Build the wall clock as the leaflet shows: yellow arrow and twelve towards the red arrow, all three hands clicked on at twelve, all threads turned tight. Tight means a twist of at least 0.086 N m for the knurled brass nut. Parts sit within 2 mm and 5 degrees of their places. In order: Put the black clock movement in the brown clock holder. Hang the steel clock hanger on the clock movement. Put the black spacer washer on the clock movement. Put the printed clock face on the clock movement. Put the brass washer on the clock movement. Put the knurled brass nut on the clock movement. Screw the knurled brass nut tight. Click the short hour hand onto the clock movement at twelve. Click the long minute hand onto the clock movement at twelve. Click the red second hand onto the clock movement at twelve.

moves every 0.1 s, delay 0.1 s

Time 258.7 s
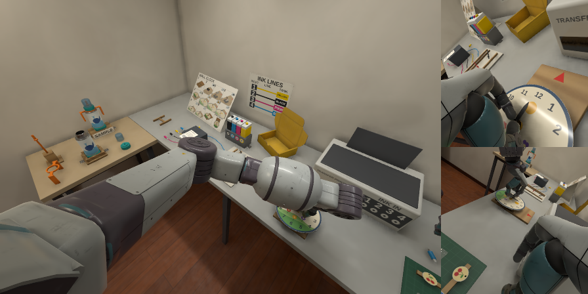C541 R683647307493599491416499554027t522525653i522590655m509554593e662557210 L578669343498600495539497408000t524455633i527430636m509444579e479596341

L500502500
hold
L500503500
hold
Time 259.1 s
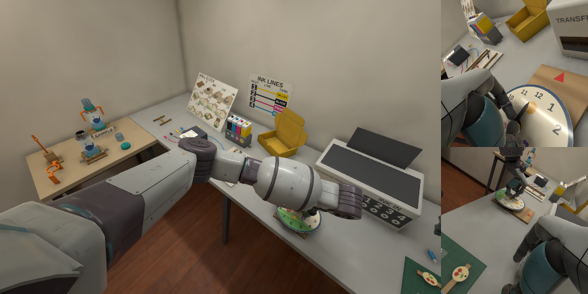C541 R683647307493599491416499554027t522525653i522590655m509554593e662557210 L578669343498600495539497408000t524455633i527430636m509444579e479596341

hold
L500501500
L500499500
L500496500
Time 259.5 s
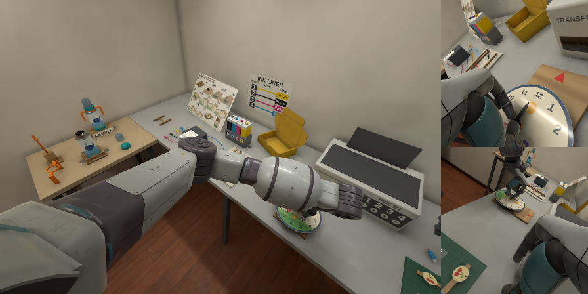C541 R683647307493599491416499554027t522525653i522590655m509554593e662557210 L578669343498600495539497408000t524455633i527430636m509444579e479596341

L500494500
L500496500
L500500500
L500502500
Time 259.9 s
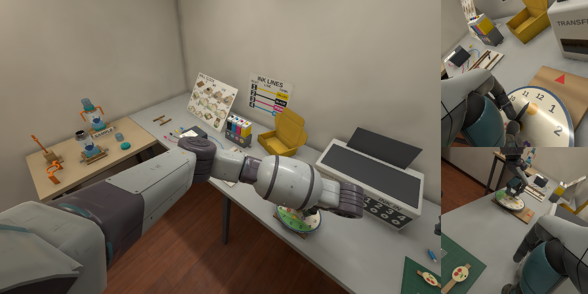C541 R683647307493599491416499554027t522525653i522590655m509554593e662557210 L578668343497600495539497408000t524455633i527430636m509444579e479596341

L500502500
hold
hold
hold
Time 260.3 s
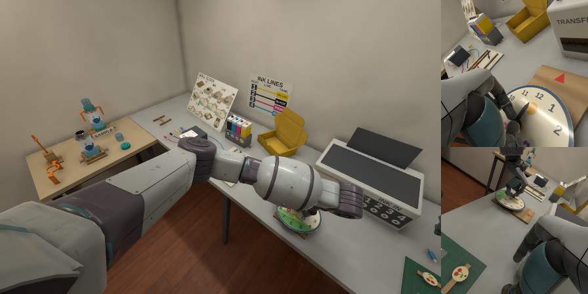C541 R683647307493599491416499554027t522525653i522590655m509554593e662557210 L577668343497600495539497408000t524455633i527430636m509444579e479596341

hold
hold
L500501499
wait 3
L499500501
hold
